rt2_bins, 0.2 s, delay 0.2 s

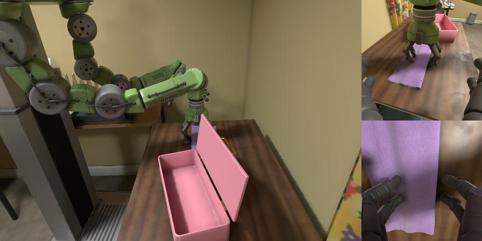R 564 11 16, 0 0 -100, -100 -6 0, 64, tips 19 -40 147, 18 40 146, -18 40 146, -18 -40 146. L 523 152 131, 29 -89 -34, -95 -31 0, 126, tips 18 88 137, 18 -88 138, -18 -88 138, -18 88 138. Base. Camera 607 -757 512, -12 88 -47, 99 10 -7

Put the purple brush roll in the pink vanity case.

0 128 128 128 128 128 128 146 128 130 128 128 126 128 128 126 128 128 130 128 128 128 128 128 128 128 0 128 128 128 128 128 128 128 128 128 128 128 128 128 128 128
